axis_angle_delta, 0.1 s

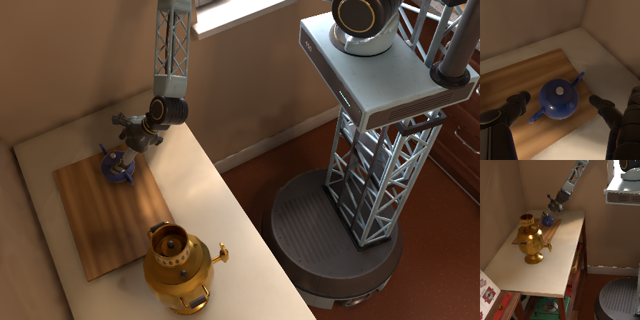R 740 -188 905, 63 -28 -73, -39 -92 1, 111, tips 0 -68 176, 30 125 157, 0 66 178, -30 124 157. Camera 646 802 2077, -17 -56 -81, -94 34 -4

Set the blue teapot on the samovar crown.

position: -0.2 0.1 -0.2; rotation: 0.02 0.05 -1.00 0.5; gripper: 13.2; thumb: 0.0 -1.2 0.0; index: 0.0 0.0 -0.1; middle: 0.0 1.0 0.0; ring: 0.0 0.0 0.0
